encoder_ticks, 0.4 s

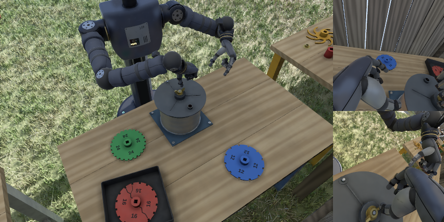R joints 84 3 -63 71 104 -91 -50, 478 110 254, 0 0 -100, -50 86 0, 21, tips 14 21 124, 15 71 125, 6 44 74, -10 40 66, -22 39 60. L joints 11 58 15 129 71 -71 70, 485 277 273, 27 -72 -64, -94 -35 0, 49, tips 15 -3 124, 15 -91 125, 6 -44 74, -10 -40 66, -22 -39 60. Torso joints 606. Base. Camera 1188 -210 1022, -59 18 -79, 36 93 -6
3005,2077,1335,2856,3237,1017,1479,21,14,21,124,15,71,125,6,44,74,-10,40,66,-22,39,60,2169,2706,2221,3520,2851,1241,2847,49,15,-3,124,15,-91,125,6,-44,74,-10,-40,66,-22,-39,60,606,0,0,2048

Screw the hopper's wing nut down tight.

3001,2086,1348,2791,3266,934,1335,14,15,25,124,15,69,125,5,44,74,-10,40,65,-21,39,59,2169,2705,2222,3519,2852,1241,2846,50,15,-2,124,15,-91,125,6,-44,74,-10,-40,66,-21,-39,60,606,0,0,2048
